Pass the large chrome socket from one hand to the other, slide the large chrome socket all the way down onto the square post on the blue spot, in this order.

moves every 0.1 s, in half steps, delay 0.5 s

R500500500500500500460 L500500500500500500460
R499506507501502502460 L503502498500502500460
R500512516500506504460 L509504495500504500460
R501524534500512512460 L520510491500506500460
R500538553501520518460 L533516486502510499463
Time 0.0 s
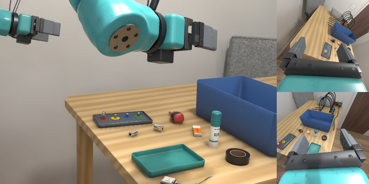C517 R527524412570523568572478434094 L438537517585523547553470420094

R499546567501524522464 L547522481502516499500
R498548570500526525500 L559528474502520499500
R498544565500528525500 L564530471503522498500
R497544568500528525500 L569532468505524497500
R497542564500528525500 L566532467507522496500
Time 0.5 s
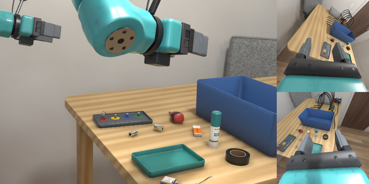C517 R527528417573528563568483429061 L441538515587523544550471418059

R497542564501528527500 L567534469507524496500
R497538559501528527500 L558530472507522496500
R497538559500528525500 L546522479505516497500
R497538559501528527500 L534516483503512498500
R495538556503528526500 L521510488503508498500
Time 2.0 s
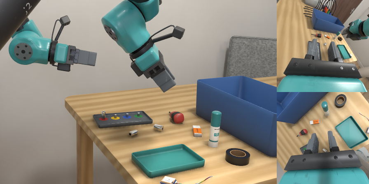C517 R524561466561579504495509401030 L472553501598516512515477404036

R496542534502526524500
R497542527502526524500
R497538520501518518500
R500534512500510509500
R502522503502504503500
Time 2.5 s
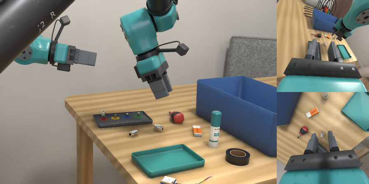C517 R522572478539592492466506406030 L472553501598516512515477404036

hold
R500500500500500500500
hold
hold
hold
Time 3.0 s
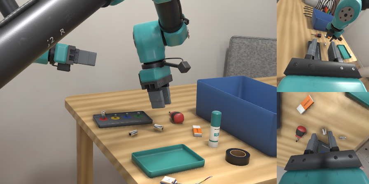C517 R522582484523596487450500413030 L472553501598516512515477404036

hold
R504516495
R509538492
R515564489
R516576488500502500500
R513558490
R504528495
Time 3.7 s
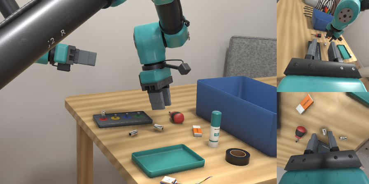C517 R522582484523597487450500413030 L472553501598516512515477404036

R502510499
hold
hold
hold
R500500500500500500470
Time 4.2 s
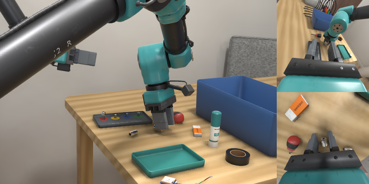C517 R525597482522597487449500414030 L472553501598516512515477404036

hold
hold
hold
hold
hold
hold
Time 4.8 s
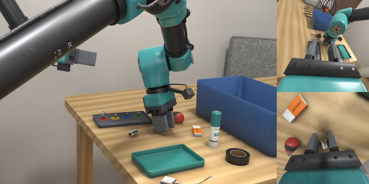C517 R525598481522597487449500414025 L472553501598516512515477404036

hold
R500486500 L513506495502504499500
R498470501501498502500 L528512489503508498500
R497446502503492505500 L549522477508516493500
R494428501505484513500 L566530470511524491500
R493424504506478519500 L578538463515528489500
R490434506508474523500 L578536463517530486500
R489438504508474523500 L576530464517528486500
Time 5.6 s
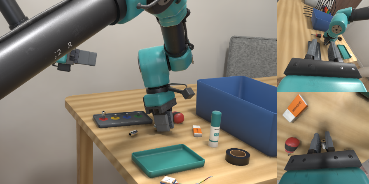C517 R525597481523597487449500414017 L473554501598516511514478404036

R490442503509476520500 L567520469517524486500
R492456502506482515500 L550512479512516489500
R495470503502490508500 L531506490508510493500
R497482502502496503500 L514500497
hold
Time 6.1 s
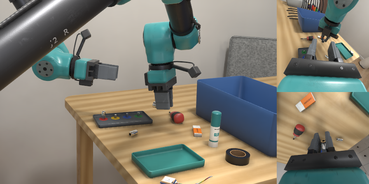C517 R523580482511599494464499407017 L490562493599507490491489401036

hold
L500500500
hold
hold
L514500497
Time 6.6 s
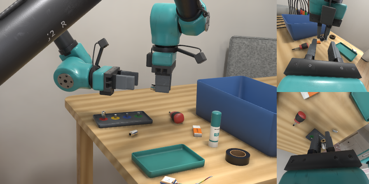C517 R521569483500600500477500403017 L502565488597500477477500403036

L533502493
L554504486
L566504483
L550502488
L522500494
R500500500 L506500499
hold
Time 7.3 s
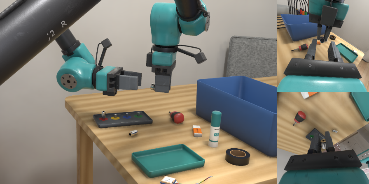C517 R521569483500600500477500403017 L506565487597500477477500403036

hold
hold
L500500500500498500464
hold
hold
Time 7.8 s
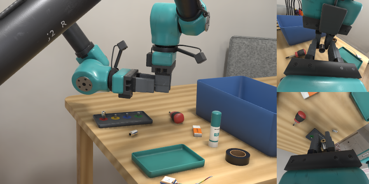C517 R521569483500600500477500403017 L516566485597500477477500403036

hold
hold
hold
hold
hold
R500500500500500500513
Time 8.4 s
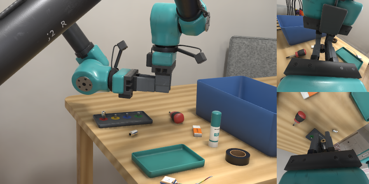C517 R521569483500600500477500403017 L516566485598500478478500402018

hold
hold
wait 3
R504490500
R509480495503500496500
R514466485505500493500 L495498503499500503500
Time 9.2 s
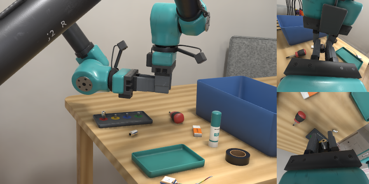C517 R521569483500600500477500403030 L516566485598500478478500402017

R518458474504496486500 L489498504498496505500
R520460459503490477500 L486498508497492515500
R519470448502484471500 L487502510493488525500
R518478442501480469500 L486500512493484529500
R516486438501478469500 L485502513493480532500
R515488437502476471500 L486500515493480532500
R513490433500476472500 L484500516493480532500
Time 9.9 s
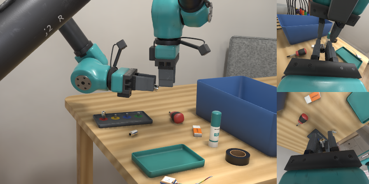C517 R524563480506600503478504402030 L515565485598502479479499402017

R511490439501478477500 L485502518493480532500
R511488446501482481500 L484502516493478532500
R510488460500488488500 L484502516493476532500
R507492475501492493500 L485502518492478530500
R504496486 L486502517491478528500
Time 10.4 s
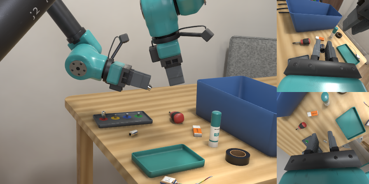C517 R529557464532594509499510400030 L511566489596527493496489401017

L486504515492476527500
L484504516493474529500
L485504518491474528500
L485504518490474526500
L486506517491474525500
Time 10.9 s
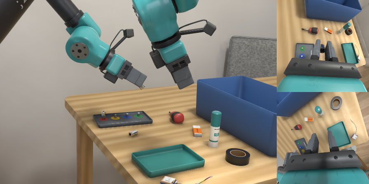C517 R532555451544588516516510402030 L507566493584554508520484403017

L486506515491474525500
L486508515490474526500
L486510515490474526500
L487512514490474526500
L487514514489474525500
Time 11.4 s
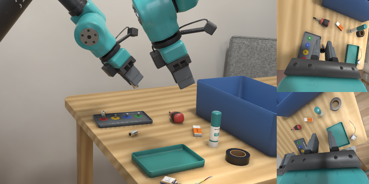C517 R532554451544588516516510402030 L502568498564575520546484413017

L487516514489474525500
L489520513490474524500
L492524509491478521500
L495528507493488513500
L498528505497496506500
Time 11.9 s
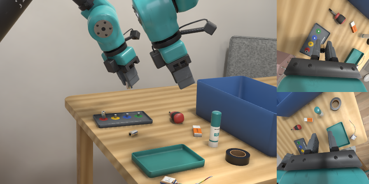C517 R532554451544588516516510402030 L499570502538589525569491428017

L500518504
hold
hold
hold
hold
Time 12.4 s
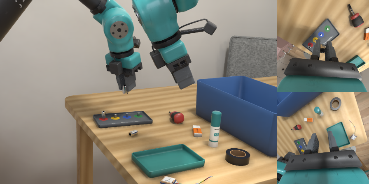C517 R532554451544588516516510402030 L496576505515596522583500444017

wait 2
L503516505
L506534510
L508556514
L509564516
L507550512
L503524505500498500500
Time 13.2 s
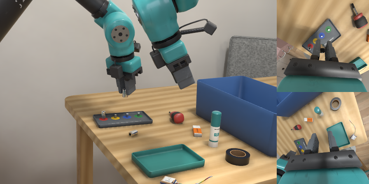C517 R532554451544588516516510402030 L496579505514597521583500444017

hold
L500502500
hold
hold
hold
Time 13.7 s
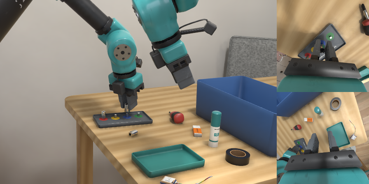C517 R532554451544588516516510402030 L498592509514597521583500444017

L500502500
L500504500
L500504500500502500500
L500504500
L498504501
L498504501
L500506500
L500508500
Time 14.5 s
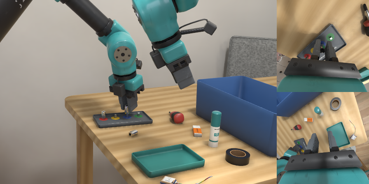C517 R532554451544588516516510402030 L498593509514597521583500445017

L500510500
L500510500
L500508500
L500508500
L500508500
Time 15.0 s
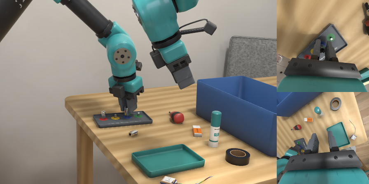C517 R532554451544588516516510402030 L498594509514597521583500444017

L500500500
hold
hold
hold
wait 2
L500500500500500500510
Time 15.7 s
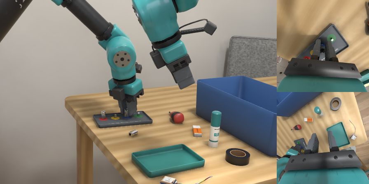C517 R532554451544588516516510402030 L498596509514597521583500444017

L500500500500500500508
hold
hold
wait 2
L499490498
L498476497
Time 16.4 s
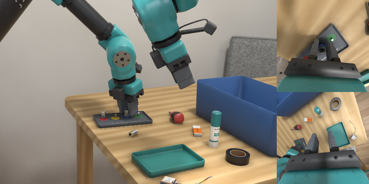C517 R532554451544588516516510402030 L498596509514597521583500444025

L497456495
L496438493
L494416490
L491406489
L491410489
L494428490
L496450493
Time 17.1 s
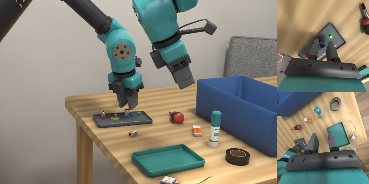C517 R532554451544588516516510402030 L497589508514597521583500444025

L498470497
L499486498
hold
hold
hold
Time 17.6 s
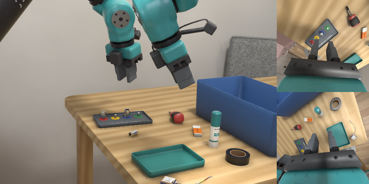C517 R532554451544588516516510402030 L495567505514597521583500444025

hold
hold
hold
hold
hold
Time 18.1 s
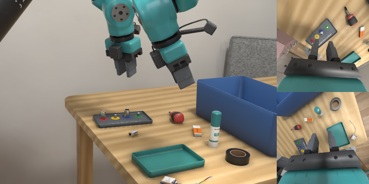C517 R532554451544588516516510402030 L495564505514597521583500444025

hold
hold
hold
hold
hold
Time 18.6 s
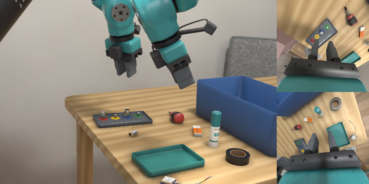C517 R532554451544588516516510402030 L495564505514597521583500444025

done
